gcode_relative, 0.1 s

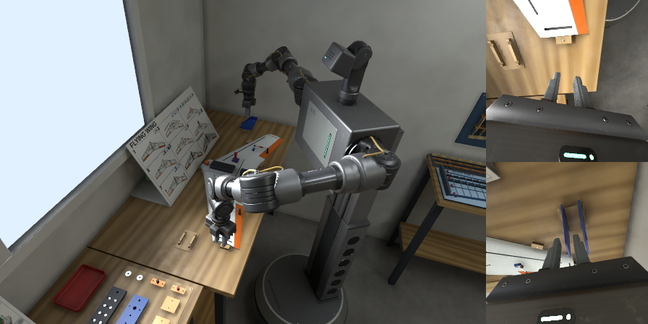R 153 -804 127, 0 1 -100, -54 -84 0, 24. L 517 102 122, 0 0 -100, -63 78 0, 26. Base. Camera 672 842 1116, -23 -75 -62, -96 26 4

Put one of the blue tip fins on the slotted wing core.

G4 P0
